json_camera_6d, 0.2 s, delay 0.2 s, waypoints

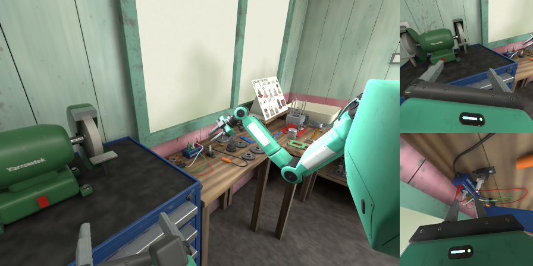R 68 22 1017, -72 59 37, 30 74 -60, 36. L -113 151 292, -54 -28 80, 80 13 58, 110. Base. Camera 539, 1 -92 -40
{"right": {"position": [0.068, 0.022, 1.017], "rotation": [0.628, 0.322, 0.708, 0.301, 0.739, -0.603], "gripper": 0.036}, "left": {"position": [-0.113, 0.151, 0.292], "rotation": [0.261, -0.953, -0.154, 0.803, 0.125, 0.582], "gripper": 0.110}, "base": [0.000, 0.000, 0.000]}

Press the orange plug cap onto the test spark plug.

{"right": {"position": [0.088, 0.022, 0.999], "rotation": [0.550, 0.057, 0.833, 0.500, 0.776, -0.383], "gripper": 0.036}, "left": {"position": [-0.113, 0.151, 0.292], "rotation": [0.261, -0.953, -0.155, 0.803, 0.126, 0.583], "gripper": 0.110}, "base": [0.000, 0.000, 0.000]}
